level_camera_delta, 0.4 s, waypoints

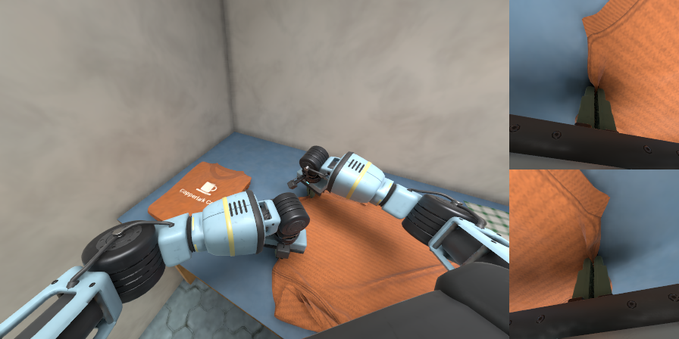R 233 527 470, 21 96 17, -58 -2 81, 3. L 77 529 230, 0 100 0, 98 0 -18, 3. Base. Head -14 40. Camera 1343, 0 64 77, 100 0 0

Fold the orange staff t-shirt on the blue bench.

R482489511499500500502 L481485512501500500503 B500500500
